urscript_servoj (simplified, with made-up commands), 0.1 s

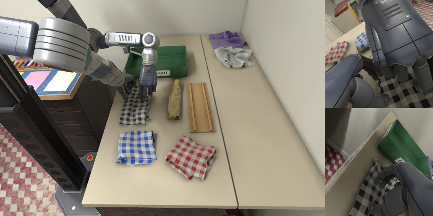R joints 8 80 -135 89 40 -10 33, 372 69 52, 13 1 -99, 1 100 2, 38, tips 15 20 124, 24 74 125, 7 74 126, -10 40 66, -21 39 60. L joints 16 29 -32 65 53 -89 -74, 450 68 50, -15 -1 -99, 0 100 -1, 38, tips 15 -20 124, 24 -74 125, 6 -73 125, -10 -40 66, -22 -39 60. Torso joints 806. Base. Camera 602 -631 641, -8 71 -70, 100 4 -7
right: servoj([0.1431, 1.3964, -2.3478, 1.5446, 0.6915, -0.1727, 0.5707])
right: rq_move(153)
right: set_thumb([0.015, 0.020, 0.124])
right: set_index([0.024, 0.074, 0.125])
right: set_middle([0.007, 0.074, 0.126])
right: set_ring([-0.010, 0.040, 0.066])
right: set_little([-0.021, 0.039, 0.060])
left: servoj([0.2783, 0.5047, -0.5621, 1.1418, 0.9307, -1.5588, -1.2972])
left: rq_move(154)
left: set_thumb([0.015, -0.020, 0.124])
left: set_index([0.024, -0.074, 0.125])
left: set_middle([0.006, -0.073, 0.125])
left: set_ring([-0.010, -0.040, 0.066])
left: set_little([-0.022, -0.039, 0.060])
set_torso([0.806])
set_base([0.000, 0.000, 0.0000])

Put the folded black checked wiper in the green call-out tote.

right: servoj([0.1455, 1.3828, -2.3503, 1.5324, 0.6849, -0.1652, 0.5644])
right: rq_move(154)
right: set_thumb([0.015, 0.021, 0.124])
right: set_index([0.024, 0.074, 0.126])
right: set_middle([0.006, 0.074, 0.126])
right: set_ring([-0.010, 0.041, 0.066])
left: servoj([0.2780, 0.4997, -0.5624, 1.1326, 0.9287, -1.5496, -1.3071])
left: rq_move(153)
left: set_ring([-0.010, -0.040, 0.065])
